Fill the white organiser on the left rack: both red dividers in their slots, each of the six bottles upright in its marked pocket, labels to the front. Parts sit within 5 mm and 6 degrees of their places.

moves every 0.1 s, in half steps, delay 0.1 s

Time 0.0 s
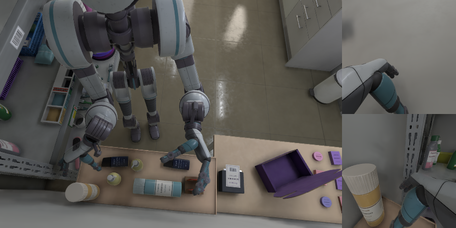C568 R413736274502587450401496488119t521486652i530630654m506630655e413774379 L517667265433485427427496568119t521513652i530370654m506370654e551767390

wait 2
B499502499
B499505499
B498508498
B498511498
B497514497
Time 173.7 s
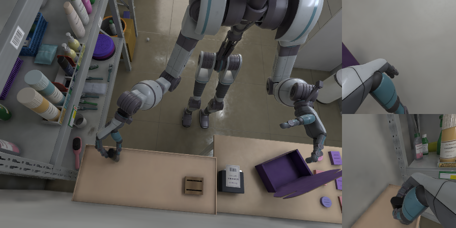C568 R445734293511571430401501485028t522533653i529580655m506582654e513768412 L622666292419485444444496582119t521513652i530370654m506370654e684766406

Rt500499500m500495500
Rt500508498i500494498m500499499
Rt501521494i500486496m500496498
Rt503532489i500479493m500493496
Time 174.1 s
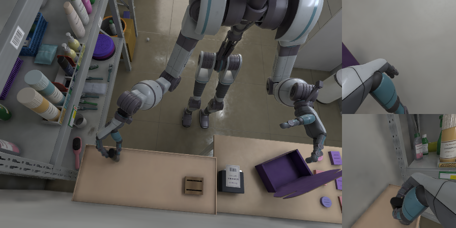C568 R445734293511571430401501485026t522533654i529579655m506578655e513768412 L622666292419485444444496582119t521513652i530370654m506370654e684766406

Rt503533488i500478492m501490496
R500498500t504532489
R500490500i499478492
R500480500
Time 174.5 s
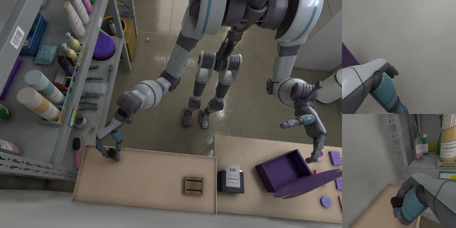C568 R445734293511571431401501485022t521536653i531577655m506579654e513768412 L622666292419485444444496582119t521513652i530370654m506370654e684766406

R500472500
R500468500
R500468500
R502476500
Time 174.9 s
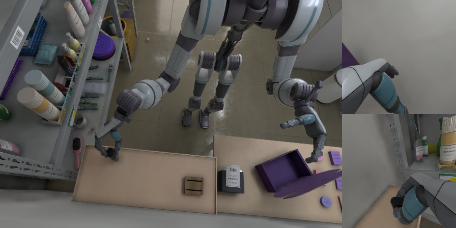C568 R444729293511571430401501485022t521536653i530577655m506579654e511767409 L622666292419485444443496582119t521513652i530370654m506370654e684766406

hold
hold
hold
R488492512
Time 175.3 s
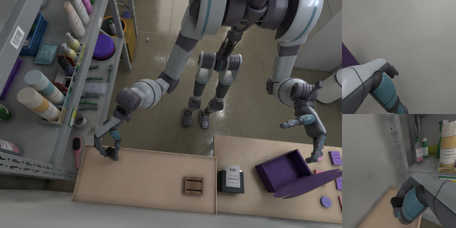C568 R445727293511571431401501485022t521536653i530577655m506579654e510766408 L622666292419485444443496582119t521513652i530370654m506370654e684766406

R477482526
R464474544500502500500
R453472559498506502500
R447470572498508502500e470496533
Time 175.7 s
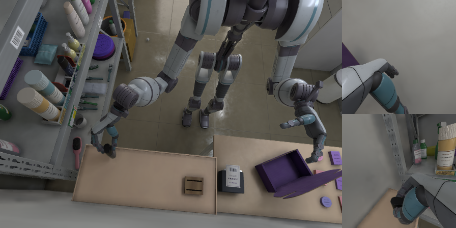C568 R441724297511571430401501485022t521536653i530577655m506579654e508765409 L622666292419485444444496582119t521513652i530370654m506370654e684766406

R447468582499510504500t505532489
R450462591499510504500
R455468596500510502500
R461466597500510502500
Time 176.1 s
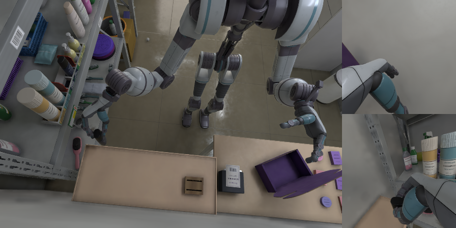C568 R430717313505570429400499492022t521536653i530577655m506579654e502765416 L622666292419485444444496582119t521513652i530370654m506370654e684766406

R465464597500510502500
R467464598500510502500e477496537
R469462598500510500500e475496536
R471462598500508500500e472494534
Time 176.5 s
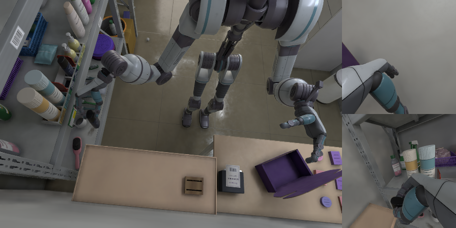C568 R421710333499569428400497499022t521536653i530577655m506579654e498765423 L622666292419485444444496582119t521513652i530370654m506370654e684766406

R469462598500508500500e470490529
R465466597502508498500e467488529
R461462595502508498500e463484526
R453464591502508498500t506531489m500489496e457480523
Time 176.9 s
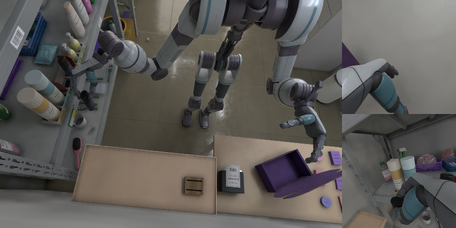C568 R415703353495569428400498504022t521536653i530577655m506579654e493763429 L622666292419485444444496582119t521513652i530370654m506370654e684766406

R444468588502508498500e453476522
R431472579503506496500e448472519
R423474570503506496500e446470517
R417484555e451470514
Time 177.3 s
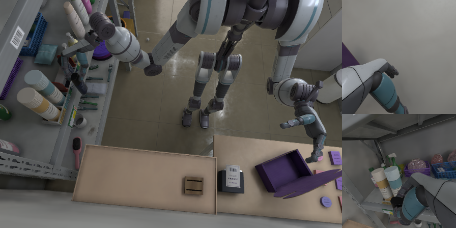C568 R403696371493570429400499509022t523536653i530577655m506578654e484758434 L623666292419485444444496583119t521513652i530370654m506370654e684766406

R420494541502504498500e459476513
R428502526500504498500e470482509
R440506516
R456508508
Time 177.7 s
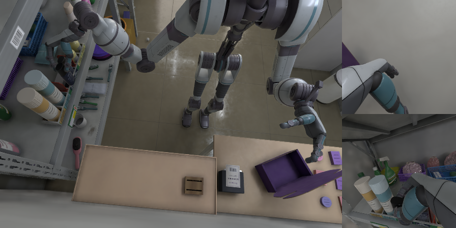C568 R387694380493571430401501511022t523536653i530577655m506578654e475753436 L622666292419485444444496582119t521513652i530370654m506370654e684766406

R469508505
R486506502
hold
R500500500
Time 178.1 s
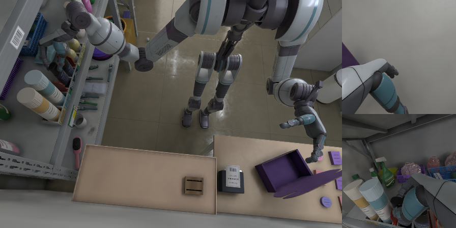C568 R380696381493571430401502512022t523536653i530577655m506578654e473751436 L622666292419485444444496582119t521513652i530370654m506370654e684766406

hold
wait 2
R502502498
R502506498502500502500
R505508497501500504500
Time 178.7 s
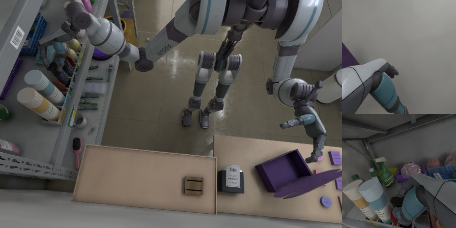C568 R380696381492571430401501512022t523536653i530577655m506578654e473752436 L622666292419485444444496582119t521513652i530370654m506370654e684766406

R505510497501498504500
R503510496501498504500
R500512498
R500512500
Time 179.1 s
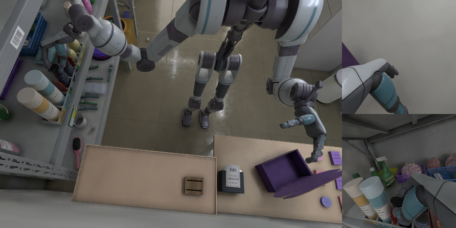C568 R380698381491572431401498512022t523536653i530577655m506578654e475753437 L622666292419485444443496582119t521513652i530370654m506370654e684766406

R500512500
R500510500
R500512500
R500512502
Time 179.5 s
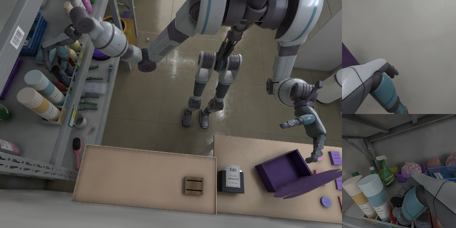C568 R380701381490572431401498512022t523536653i530577655m506578654e477755437 L622666292419485444443496582119t521513652i530370654m506370654e684766406

R502512502
R502512500
R500512500t503531489
R500512500
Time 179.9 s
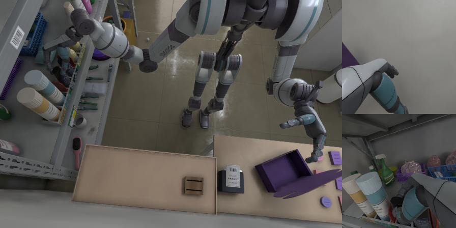C568 R381703381490572431401498512022t523536653i530577655m506578654e479756438 L622666292419485444444496582119t521513652i530370654m506370654e684766406

R500512500
R500512500
R500510500
hold
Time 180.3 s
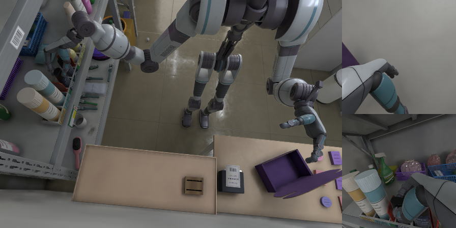C568 R380706381490571431401498512022t522536653i530577655m506579654e481757438 L622666292419485444444496582119t521513652i530370654m506370654e684766406

R500500500
hold
hold
hold
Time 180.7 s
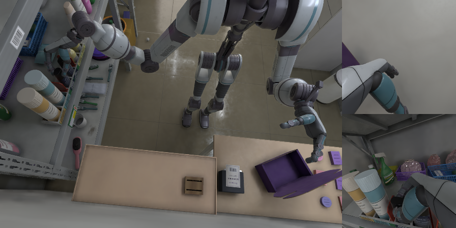C568 R380706381490572431401498512022t522536653i530577655m506579654e481757438 L622666292419485444444496582119t521513652i530370654m506370654e684766406

hold
hold
Rt503528491i499480493m500491496
R500500498t501513497i500491497m500496498
Rt500499500i501500500m501500500
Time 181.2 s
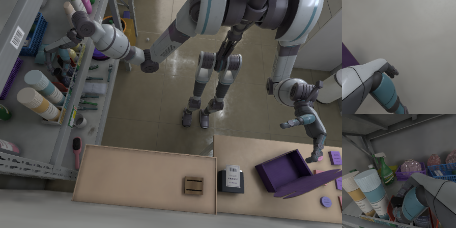C568 R380706381490572431401498512022t522536653i530578655m506579654e481757438 L622666292419485444444496582119t521513652i530370654m506370654e684766406

Ri500501500m500501500
Rm500501500
Rt500500499i499501500m500501500
Rt500499500i500502500m500502500
Rt500495500i500506500m500506500
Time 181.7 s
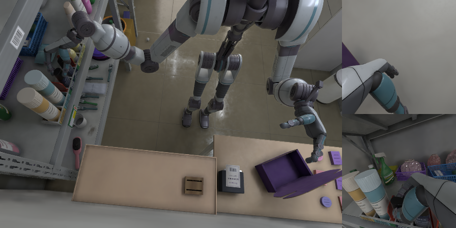C568 R381706381490572431401498512027t522533653i530580655m506580654e481757438 L622666292419485444444496582119t521513652i530370654m506370654e684766406

Rt499493500i500509499m500508500
Rt499495500i500507499m500506500
Rt499498500i500503500
Rt500501500
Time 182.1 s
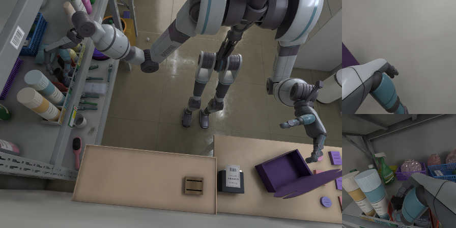C568 R381706381490572431401498512040t522527653i530588654m506588654e481757438 L622666292419485444443496582119t521513652i530370654m506370654e684766406

hold
R501492508
R501482518
R503468531
R505458541
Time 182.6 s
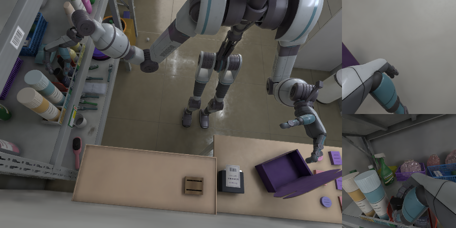C568 R381704382490572431401498512040t521528653i530588655m506588654e480756438 L622666292419485444444496582119t521513652i530370654m506370654e684766406

R509448552
R513442555
R528444537
R551454511
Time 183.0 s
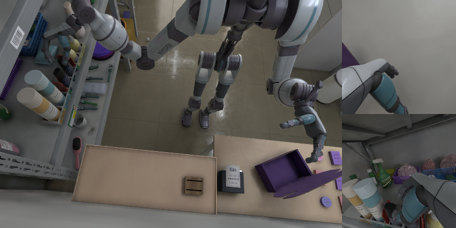C568 R382694392490571431401498512039t521528653i530588655m506588654e475753441 L622666292419485444444496582119t521513652i530370654m506370654e684766406

R566472481
R572488458
R574498446
R573500444e522516488
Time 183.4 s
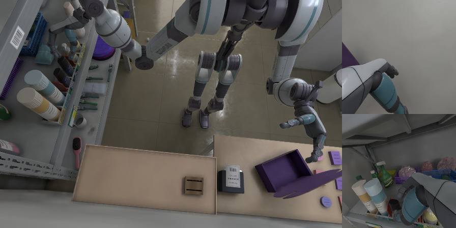C568 R394688390490571431401497512039t521528653i530588655m506588654e475753440 L622666292419485444443496582119t521513652i530370654m506370654e684766406

R570500447e520514489
R566500451e517512487
R556502459e515510486
R542502469e510506490
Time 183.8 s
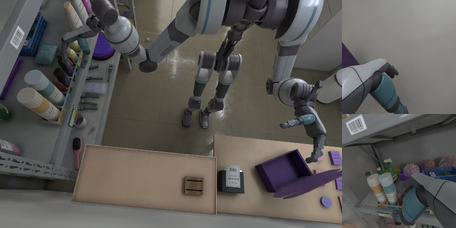C568 R409688380490572431401497512039t522528653i530588655m506588654e479755437 L622666292419485444443496582119t521513652i530370654m506370654e684766406

R524500482
R510500492
hold
hold
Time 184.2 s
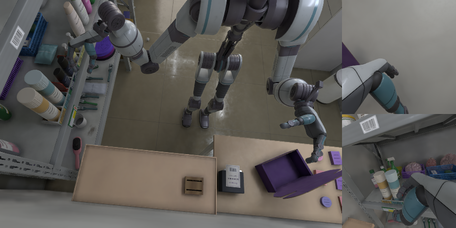C568 R415688375490572431401498512039t522528653i530588655m506588654e480756435 L623666292419485444443496582119t521513652i530370654m506370654e684766406

hold
hold
hold
hold
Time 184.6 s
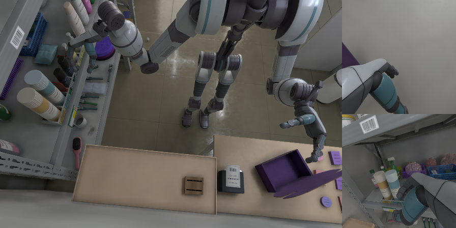C568 R415688375490572431401498512039t522528653i530588655m506588654e480756435 L622666292419485444443496582119t521513652i530370654m506370654e684766406

hold
hold
hold
hold
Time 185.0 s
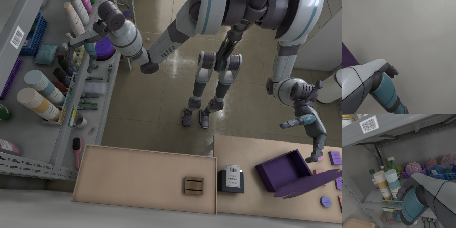C568 R415688375490572431401498512039t521528653i530588655m506588654e480756435 L622666292419485444444496582119t521513652i530370654m506370654e684766406

done
